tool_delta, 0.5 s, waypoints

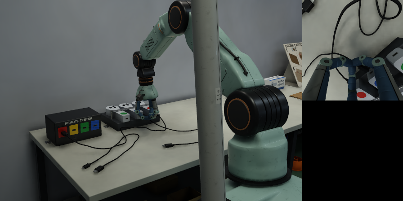R -4 474 1311, 9 99 -7, -67 11 73, 0, tips 0 -6 132, 7 2 134, -6 2 133. Base. Camera 525, 0 29 96, 100 -1 0

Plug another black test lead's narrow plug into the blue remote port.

R499503499500500500532t500523477i469484461m530484462 B500500500
